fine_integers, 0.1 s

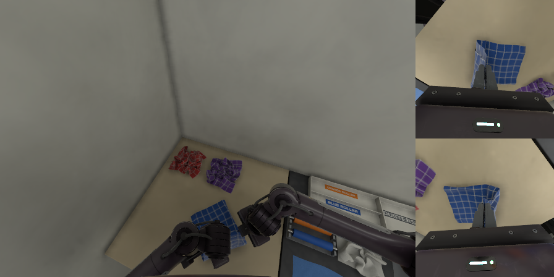R 301 -139 951, 12 7 -99, -90 -40 -14, 2. L 246 -14 952, 10 5 -99, 91 40 11, 2. Base. Head 0 49. Camera 132 -2 1651, 66 0 -75, 0 -100 0
30097,-13931,95094,-25321,16386,-888,203,24554,-1428,95182,16806,25820,1416,231,0,0,0,11,8487

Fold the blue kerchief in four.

32195,-13021,94428,-25332,16393,-894,335,26663,-512,94540,16830,25861,1236,381,15,-7,2,6,8487
